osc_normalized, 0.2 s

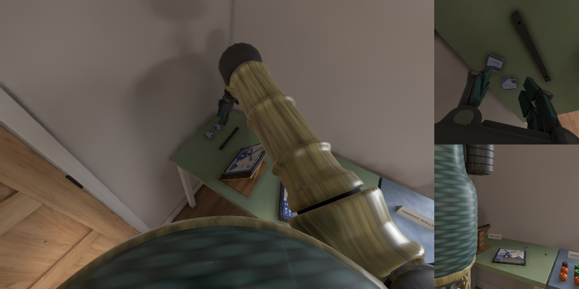R 954 -143 122, 1 24 -97, -100 2 -1, 63. Camera 127 -10 883, 63 -8 -77, -12 -99 0

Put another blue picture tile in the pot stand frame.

[0.144, 0.159, -0.160, 0.033, 0.013, -0.090, -0.13]
